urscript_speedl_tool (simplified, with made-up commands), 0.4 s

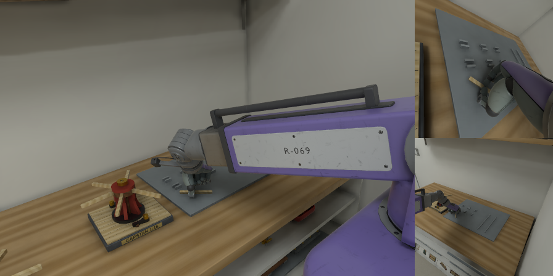R -76 491 771, -1 100 -6, 16 6 99, 0, tips 18 40 102, 19 58 103, 7 33 70, -8 29 64, -17 31 56. Base. Camera 498, -3 37 93, 100 7 0

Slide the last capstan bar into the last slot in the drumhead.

speedl(in_tool([0.001, 0.002, 0.001, 0.00, 0.00, 0.00]), a=5)
rq_move(255)
set_thumb([-0.002, -0.011, 0.005])
set_index([-0.001, 0.011, 0.007])
set_middle([0.000, 0.000, 0.000])
set_ring([0.000, -0.002, 0.002])
set_little([0.000, 0.000, 0.000])
set_base([0.000, 0.000, 0.000])
